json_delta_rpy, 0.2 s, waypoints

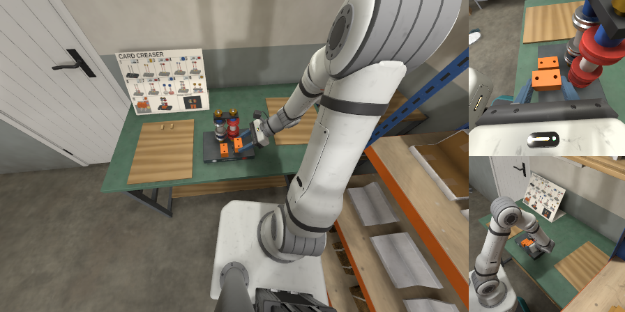R 395 167 97, -15 75 -64, 98 20 0, 54. Base. Camera -8 156 646, 53 5 -85, 9 -100 0

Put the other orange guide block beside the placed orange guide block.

{"arm": {"position": {"x": -1.6, "y": 14.7, "z": -3.1}, "rotation": {"roll": 0.0, "pitch": 0.0, "yaw": 0.3}, "grip": 0.40}, "base": {"forward": -0.1, "left": 0.1, "turn_left": 0.0}}
